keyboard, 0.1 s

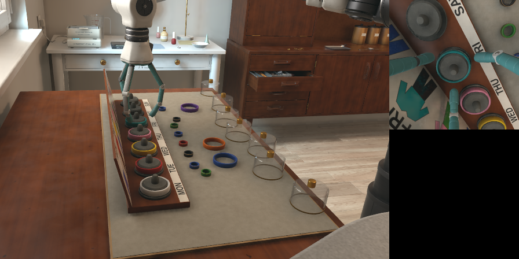R -140 381 971, -1 100 0, 70 1 -71, 70, tips 0 -41 200, 36 21 199, -36 20 199. Base. Camera 438, 2 40 92, 100 -6 0

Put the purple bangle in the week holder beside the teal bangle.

> d12 r8 w14 q1
